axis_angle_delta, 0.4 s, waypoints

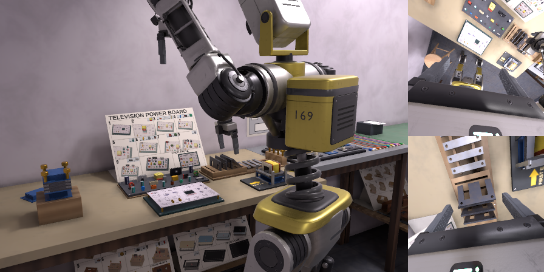R 500 -325 110, -6 -13 -99, -95 32 2, 110. L 441 10 492, 0 0 -100, 0 -100 0, 110. Base. Camera -434 782 489, 68 -70 -22, -72 -70 -2

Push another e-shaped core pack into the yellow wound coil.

right position: 0.0 -0.1 -3.4; rotation: 0.64 -0.77 -0.03 1.4
left position: 0.0 0.0 0.0
base: 0.0 0.0 0.0
